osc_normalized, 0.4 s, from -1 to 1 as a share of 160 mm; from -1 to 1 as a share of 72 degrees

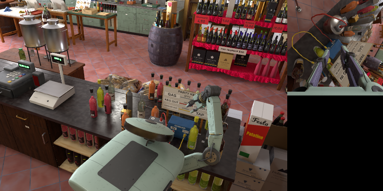R 611 -30 442, 23 51 -83, 44 71 55, 33. Base. Camera -580 -441 1306, 70 47 -54, 57 -82 3

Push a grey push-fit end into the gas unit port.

[0.000, 0.000, 0.000, 0.000, 0.000, 0.000, 0.45, 0.028, 0.353, 0.002]
